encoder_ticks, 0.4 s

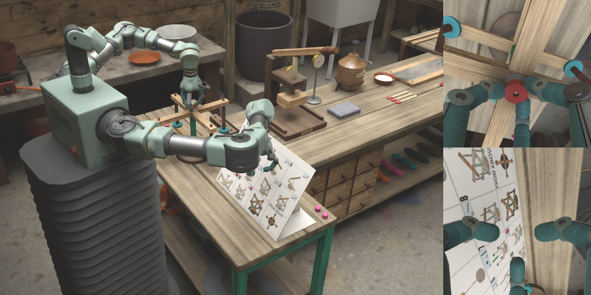R joints 104 67 -107 109 -118 102 56, 439 -389 991, -1 0 -100, -68 73 0, 42, tips 0 -29 133, 25 14 133, -25 15 133. L joints 105 24 -109 90 -104 93 -105, 534 106 1010, 0 1 -100, -77 -64 0, 20, tips 0 17 145, 9 -17 145, -19 -2 145. Torso joints 399. Base. Camera -490 -1278 1959, 54 63 -56, 76 -65 -1
3233,2813,827,3285,706,3210,2683,42,0,-29,133,25,14,133,-25,15,133,3239,2318,812,3075,860,3104,853,20,0,17,145,9,-17,145,-19,-2,145,399,0,0,2048

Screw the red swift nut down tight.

3231,2812,827,3280,707,3208,2679,42,0,-29,133,25,14,133,-25,15,133,3235,2315,816,3069,855,3109,948,20,-1,-9,129,-14,21,116,19,-1,123,399,0,0,2049
